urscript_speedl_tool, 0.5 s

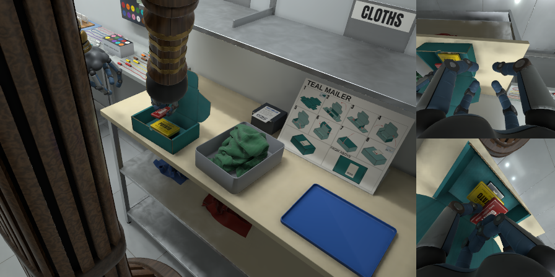R -151 750 1150, 0 100 0, -76 0 65, 50, tips 0 -24 179, -26 0 112, 0 46 184, 16 0 145. L -382 681 1214, 35 93 15, -93 36 -2, 50, tips 0 35 179, 35 0 178, 0 -35 179, -35 0 179. Base. Camera 1733, 2 61 79, 100 -4 0

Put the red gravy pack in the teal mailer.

speedl(in_tool([0.000, -0.016, 0.088, 0.00, 0.00, 0.00]), a=5) # right
rq_move(209) # right
set_thumb([0.000, 0.000, 0.000]) # right
set_index([0.000, 0.000, 0.000]) # right
set_middle([0.000, 0.000, 0.000]) # right
set_ring([0.000, 0.000, 0.000]) # right
speedl(in_tool([0.000, 0.000, 0.000, 0.00, 0.00, 0.00]), a=5) # left
rq_move(190) # left
set_thumb([0.000, 0.000, 0.000]) # left
set_index([0.000, 0.000, 0.000]) # left
set_middle([0.000, 0.000, 0.000]) # left
set_ring([0.000, 0.000, 0.000]) # left
set_base([0.000, 0.000, 0.000])
